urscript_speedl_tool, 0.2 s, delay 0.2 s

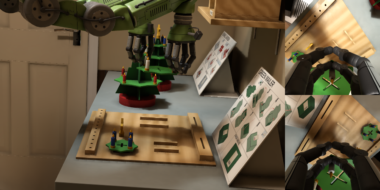R 141 321 1539, 0 100 -1, -80 0 -60, 0, tips 18 -7 146, 18 6 146, -18 5 146, -18 -9 147. L 8 323 1669, -1 100 0, 67 0 74, 0, tips 18 7 146, 18 -6 146, -18 -7 146, -18 6 146. Base. Camera 578, 1 26 97, 100 -6 0

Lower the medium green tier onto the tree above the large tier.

speedl(in_tool([0.000, 0.000, 0.000, 0.00, 0.00, 0.00]), a=5) # right
rq_move(255) # right
set_thumb([0.000, 0.000, 0.000]) # right
set_index([0.000, 0.000, 0.000]) # right
set_middle([0.000, 0.000, 0.000]) # right
set_ring([0.000, 0.000, 0.000]) # right
speedl(in_tool([0.000, 0.000, 0.000, 0.00, 0.00, 0.00]), a=5) # left
rq_move(255) # left
set_thumb([0.000, 0.000, 0.000]) # left
set_index([0.000, 0.000, 0.000]) # left
set_middle([0.000, 0.000, 0.000]) # left
set_ring([0.000, 0.000, 0.000]) # left
set_base([0.000, 0.038, 0.00])
